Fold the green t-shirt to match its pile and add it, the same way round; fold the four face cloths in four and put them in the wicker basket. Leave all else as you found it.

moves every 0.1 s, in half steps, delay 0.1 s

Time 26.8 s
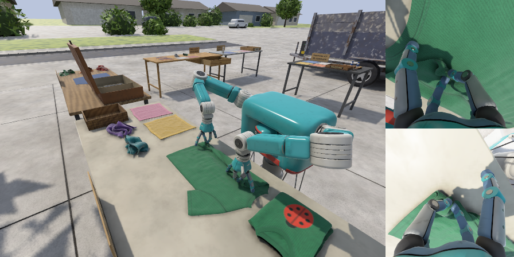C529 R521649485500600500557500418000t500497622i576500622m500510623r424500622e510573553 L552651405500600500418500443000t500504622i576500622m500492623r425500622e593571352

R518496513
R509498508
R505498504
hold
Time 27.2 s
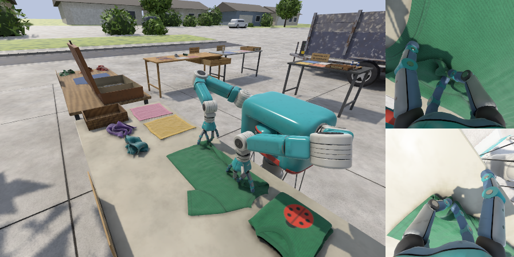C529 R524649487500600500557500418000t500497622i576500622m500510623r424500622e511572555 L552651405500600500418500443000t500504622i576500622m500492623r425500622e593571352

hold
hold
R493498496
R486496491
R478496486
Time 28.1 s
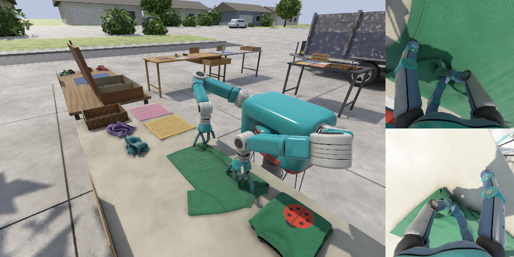C529 R516649482500600500557500418000t500497622i576500622m500510623r424500622e509574552 L552651405500600500418500443000t500504622i576500622m500492623r425500622e593571352

R482502490
hold
R498500499
hold
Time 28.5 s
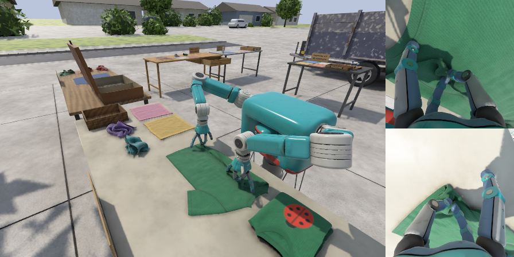C529 R513650480500600500557500418000t500497622i576500622m500510623r424500622e508575550 L552651405500600500418500443000t500504622i576500622m500492623r425500622e593571352

R502498501
Rt500531470
Rt500525477i503500499m500462463r497500499 Lt500474476i503500498m500537463r497500499
Rt500505492i511500494m500482486r489500494 Lt500494492i511500494m500516486r488500494
Rt500484500i514500492m500508499r486500492 Lt500515500i515500491m500490499r484500491
Rt500479501i516500489m500516501r484500489 Lt500520501i514500491m500482501r486500491
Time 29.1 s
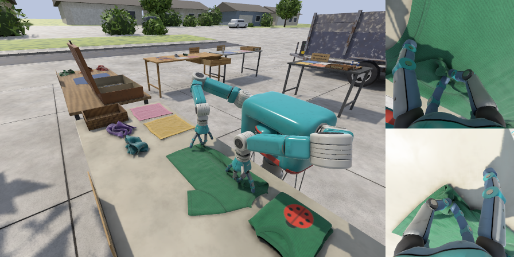C529 R513650480500600500557500418001t500494621i582500619m500509621r418500619e508575550 L552651405500600500418500443000t500506621i581500619m500493621r418500619e593571352

Rt500478502i512500491m500520503r488500491 Lt500522502i511500492m500478503r489500492
Rt500489501i505500496m500514502r495500496 Lt500511501i508500494m500485502r493500494
Rt500497501i503500497m500505501r497500497 Lt500503501m500495501
Rt500501500i502500498r498500498
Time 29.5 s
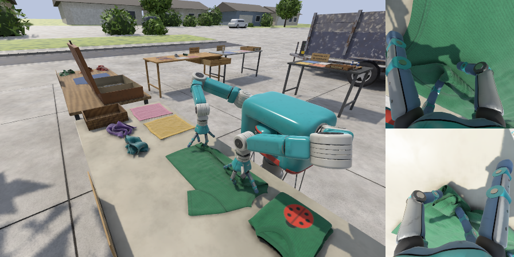C529 R513650481500600500557500418039t500473623i594500610m500526623r406500610e508575550 L552651405500600500418500443040t500527623i595500609m500474623r405500610e593571352

Lt500499500
Rt500501500i503500497r497500497 Lt500499500
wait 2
R500496500i502500498r498500498 L498496499
R497494497 L494496495
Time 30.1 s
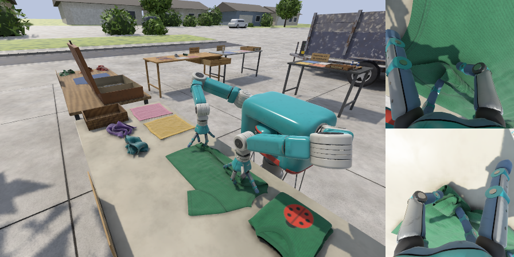C529 R513650481500600500557500418038t500475623i594500611m500526623r406500611e508575550 L552651405500600500418500443038t500525623i596500608m500474623r404500609e593571352

R494490495e501494493 L489496491
R491488492i502500498r498500498e501492493 L485496490
R489488491e499496492 L483494489
R488488493e499496492 L483494489
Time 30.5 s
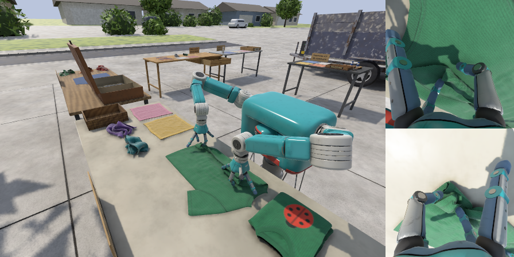C529 R511649479500600500557500418038t500475623i593500611m500526623r407500611e508574549 L549651403500600500418500443038t500525623i596500608m500474623r404500609e593571352

R492490494i502500498r498500498 L485494490
R495492496 L491496492
R497494497i502500498 L495496496
Ri504500496r496500496
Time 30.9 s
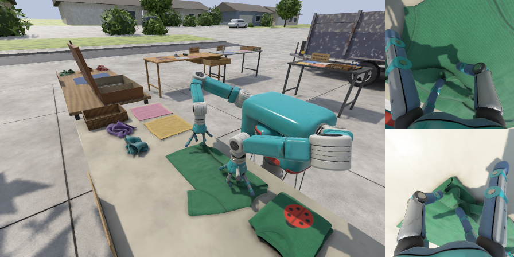C529 R509647478500600500557500418038t500475623i592500612m500526623r408500612e508573547 L546650401500600500418500443038t500525623i596500608m500474623r404500609e593572352

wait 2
Rt500501500m500498500 Lt500499500m500501500
R502496501500496500500t500504499m500494498 L498500499t500496499m500505499
R502494501500492500500t500515494i502500498m500478490r498500498 L497502497t500487494i498500502m500518492r503500503
R503490503500484500500t500503499i504500496m500496499r496500496 L493506496t500494498i499500500m500508497r500500501
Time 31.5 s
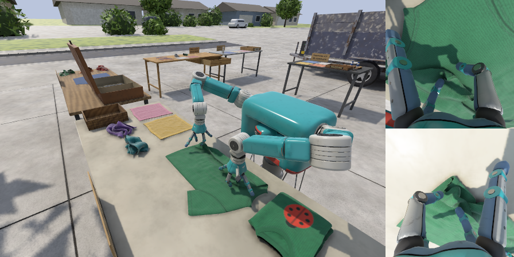C529 R509647478500600500558500419035t500476623i592500612m500524623r408500612e508573547 L546650400500600500418500443035t500524623i596500608m500476623r404500609e593572352

R505488504500478500500t500513494i503500498m500481491r498500498 L490508494t500488495i498500502m500516492r504500503
R505486504500472500500t500496503i505500496m500507504r495500496 L483504489t500506503i501500499m500492504r499500499
R506484502500468500500t500506498i503500498m500492497r497500497 L480500486i503500497r497500497
R506486502499466502500t500493504i503500498m500511506r498500498 L477498484i503500497r497500497
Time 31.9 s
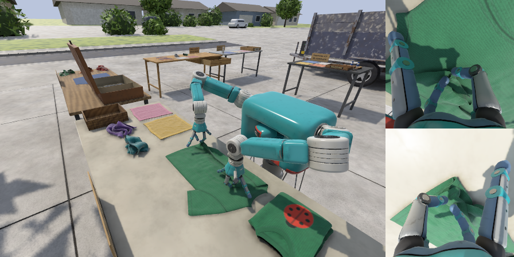C529 R509645478500600500570500429008t500487619i594500611m500509618r408500613e509573548 L543652399500600500418500443011t500514619i594500611m500489618r408500612e592574352

R506488502499464502500r497500497 L476498482r497500497
R505492504500464500500r498500498 L476498482i503500497r497500497
R505496504502466501500r495500496 L476498482r497500497
R505498504502466501500m500502500 L477498484
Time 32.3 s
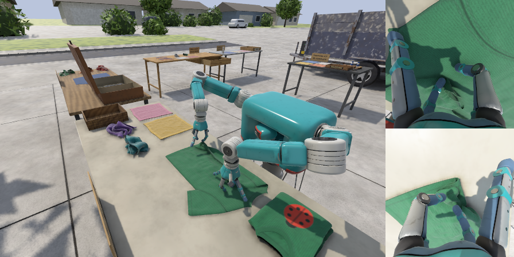C529 R510643479500600499587500450024t500481623i595500610m500518623r408500613e509573549 L538652395500600500418500443031t500522623i594500611m500478623r407500612e591576352

R505498504500466500500 L477496484
R505496504500466500500i502500498 L477496484
R505496504500466500500 L477498484
R504498501500466500500e502496501 L482498485
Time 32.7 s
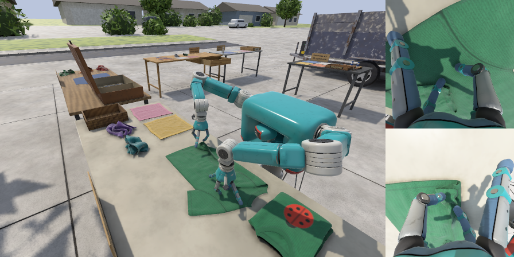C529 R511643479500600500597500474026t500480623i595500610m500520623r404500609e509573550 L532652391501600500418500443031t500522623i594500611m500478623r408500612e590577353

R504498501500466500500 L486496486
R504496501500466500500 L492496491
R505496504500466500500 L494496495
R505498504500466500500 L494494498
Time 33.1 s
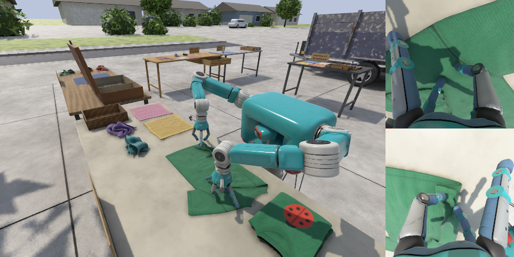C529 R511643479500600500600500500026t500480623i595500610m500520623r404500609e509573550 L529652388500600500418500443031t500522623i594500611m500478623r408500612e589579353

R503498503499466502500 L494490495502498501500
R503498503499466502500 L491482492500494503500
R504498501500466500500 L488476490499494502500
R504496501500464500500 L485474490500494500500
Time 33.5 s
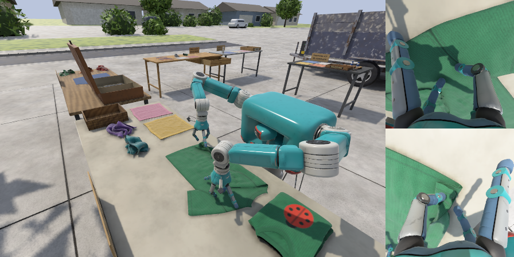C529 R512643480500600500597500526026t500480623i595500610m500520623r404500609e509574551 L527651387500600500419500441031t500522623i594500611m500478623r408500612e589578353

R502496501500466500500 L483474489500494500500
R503498503500470500500 L483474489500494500500
R503498503500476500500 L485474490500494500500
R502498501500482500500 L489480491
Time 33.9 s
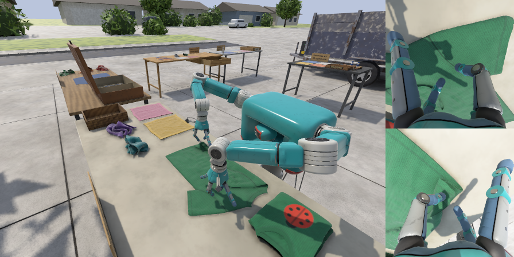C529 R512643480500600500587500550026t500480623i595500610m500520623r404500609e509575551 L523646384500600500422500438031t500522623i594500611m500478623r408500612e588577355

R502496501500490500500 L495486493500498500500
R502496501500496500500 L500492497
L500494500
hold
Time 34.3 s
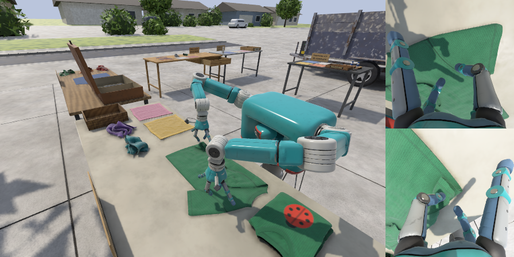C529 R512643480500600500582500557026t500480623i595500610m500520623r404500609e509575551 L521643383500600500423500436031t500522623i594500611m500478623r408500612e587577355

hold
R504508501
R506518502
R506524502e497506495
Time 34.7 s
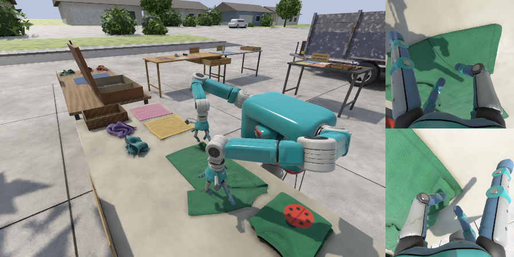C529 R513645480500600500582500557026t500480623i595500610m500520623r404500609e509576551 L521643383500600500423500436031t500522623i594500611m500478623r408500612e587577356

R506528502e497506495
R506526502 Le500494503
R505520504
R503508503
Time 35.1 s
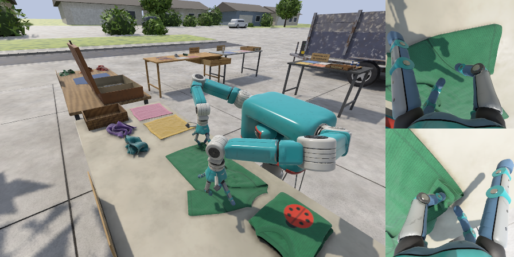C529 R514651481501600500582500557026t500480623i595500610m500520623r404500609e508578550 L521643382500600500423500436031t500522623i594500611m500478623r408500612e587576356

hold
R503498500
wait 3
Rt500505500i501500499m500495500
hold
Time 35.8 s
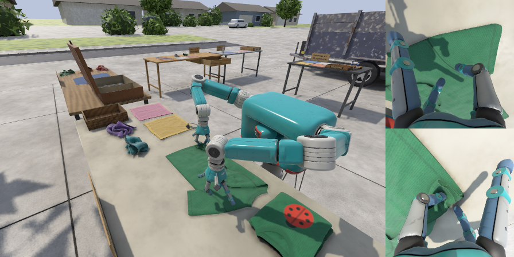C529 R514652481501600500582500557026t500480623i595500610m500520623r404500609e507578550 L521643383500600500423500436031t500522623i594500611m500478623r408500612e587576356

Rt500505500m500495500
Rt500505500i502500498m500495500
Rt500505500m500495500
Rt500505500m500495500
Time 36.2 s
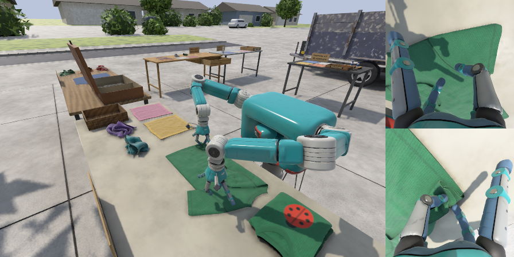C529 R514652481501600500582500557015t500486623i594500610m500515623r404500609e507578550 L521643383500600500423500436031t500522623i594500611m500478623r408500612e587576356

Rt500505500m500494500
Rt500505500m500494500
Rt500505500m500494500
Rt500506500m500493500
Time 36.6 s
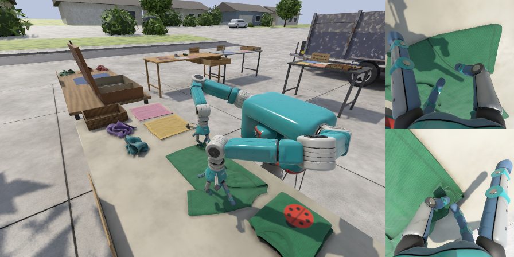C529 R514652481501600500582500557004t500492624i594500611m500509624r404500609e507578550 L521643383500600500423500436031t500522623i594500611m500478623r408500612e587576356

Rt500506499m500492501
Rt500508499m500490500
Rt500511494i502500498m500483491
Rt500525482i499500500m500460471r502500502
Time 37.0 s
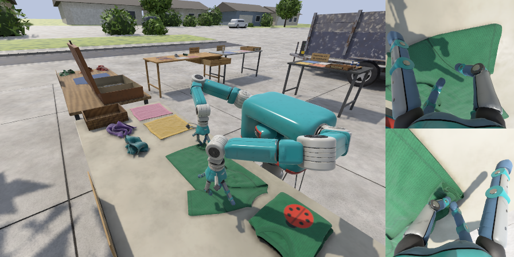C529 R514652481501600500582500557001t500494626i594500611m500508628r404500609e507578550 L521643383500600500423500436031t500522623i594500611m500478623r408500612e587576356

Rt500536467i497500502m500446446r505500504
Rt500538463i495500504m500444438r507500506
Ri496500503
Ri497500502r505500504
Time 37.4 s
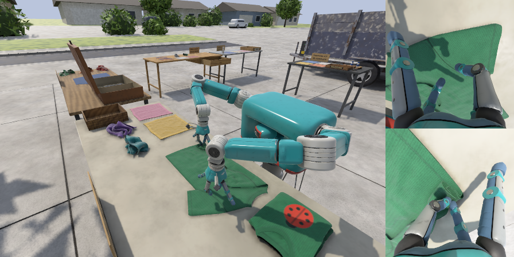C529 R514652481501600500582500557000t500494625i589500615m500507628r408500612e507578550 L521643383500600500423500436031t500522623i594500611m500478623r408500612e587576356

Rm500445437r505500503
Rr504500503
Ri501500499
Rr504500502
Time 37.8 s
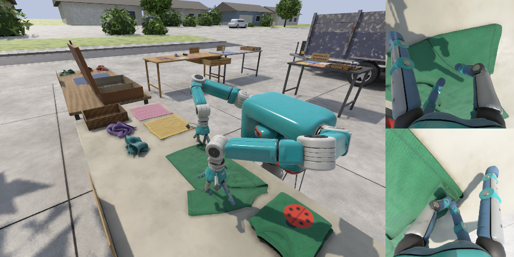C529 R514652481501600500582500557000t500494625i583500619m500507628r414500617e507578550 L521643383500600500423500436031t500522623i594500611m500478623r408500612e587576356

Rr501500501
Ri503500498r501500500
Rr502500501
Rr502500501
Rr504500502
hold
Rr503500502
Rr503500502
hold
Rr501500500
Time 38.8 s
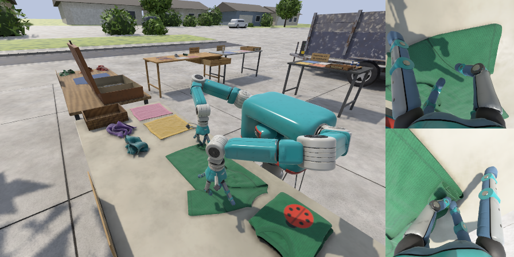C529 R514652481501600500582500557000t500494625i582500620m500507628r420500620e507578550 L521643383500600500423500436031t500522623i594500611m500478623r408500612e587576356

Rr499500499
Rr499500499
Rr502500500
Rr503500501
R502496501r503500501
R505488504r502500501
R508478506
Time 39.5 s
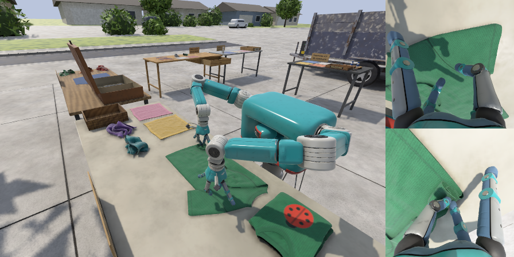C529 R514651481501600500582500557000t500494625i582500619m500507628r423500621e507578550 L521643383500600500423500436031t500522623i594500611m500478623r408500612e587576356

R512468510
R517462514
R521460518
R526460519
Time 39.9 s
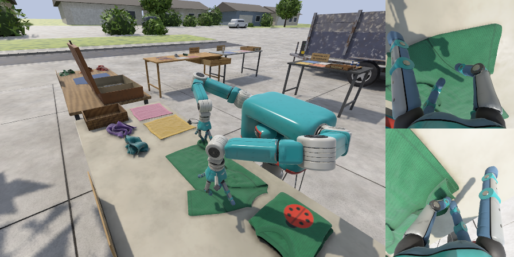C529 R517645483500600500582500557000t500494625i582500619m500507628r425500622e509575553 L521643383500600500423500436031t500522623i594500611m500478623r408500612e587576356

R527462520
R526468519
R520476517
R515484513
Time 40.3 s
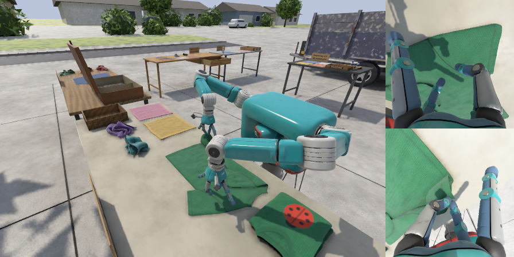C529 R522638487500600500582500557000t500494625i582500619m500507628r425500622e512572558 L521643383500600500423500436031t500522623i594500611m500478623r408500612e587576356

hold
hold
hold
hold
hold
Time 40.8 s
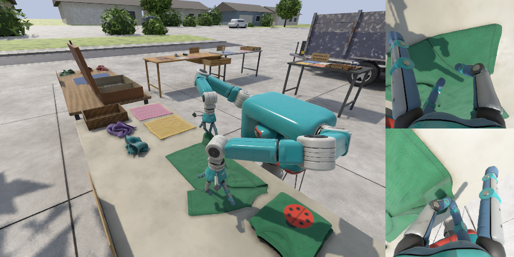C529 R523637488500600500582500557000t500494625i583500619m500507628r425500622e514571559 L521643383500600500423500436031t500522623i594500611m500478623r408500612e587576356

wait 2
R504498501501500498500
R506498505504500495500
R509500508506500492500
R511500509510500488500
R512502510513500482500
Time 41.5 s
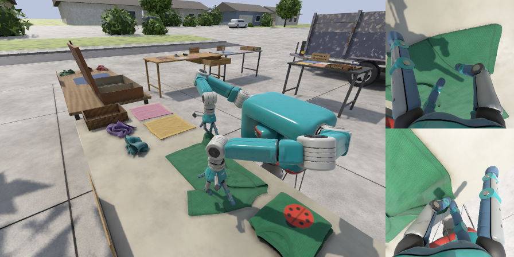C529 R524637489504600503582495557000t500494625i583500619m500507628r425500622e513571559 L521643383500600500423500436031t500522623i594500611m500478623r408500612e587576356

R511504512515500479500
R509506511516500477500
R506508508516500477500e488506480
R502508507515500476500
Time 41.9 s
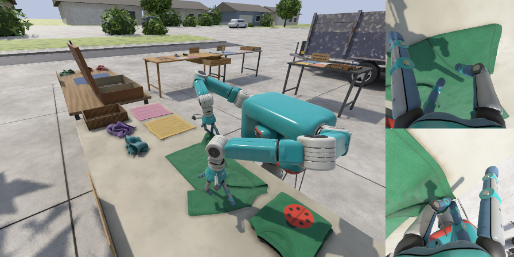C529 R527638492519597513580477556000t500494625i583500619m500507628r425500622e511573556 L521643383500600500423500436031t500522623i594500611m500478623r408500612e587576356

R499506502514500478500
R497508500516500477500
R496508499516500477500
R493512499515500479500
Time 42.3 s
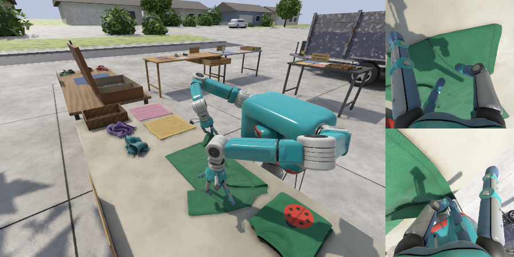C529 R527640493536590525574457552000t500494625i583500619m500507628r425500622e508576550 L521643383500600500423500436031t500522623i594500611m500478623r408500612e587576356

R490514497515500479500
R482518487513500482500
R474520484510500488500
R478516486506500492500
